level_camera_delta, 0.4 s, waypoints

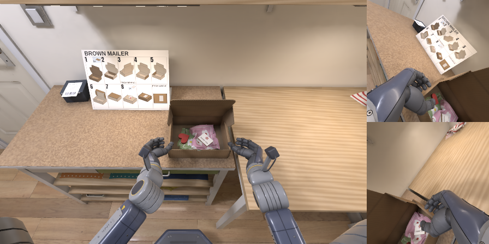R 196 546 338, -56 35 75, 82 31 48, 30, tips 15 24 124, 21 69 126, 4 69 125, -13 69 121, -27 72 110. L -66 546 340, 58 35 74, 81 -31 -49, 30, tips 15 -24 124, 21 -70 125, 4 -70 125, -13 -70 121, -27 -72 109. Base. Head 0 51. Camera 1480, 0 78 63, 100 0 0

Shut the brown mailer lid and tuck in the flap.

R500500500500500500501t500500500i500500500m500500500r500500500l500500500 L499501500500500500501t500500500i500500500m500500500r500500500l500500500 B500500500 E500499
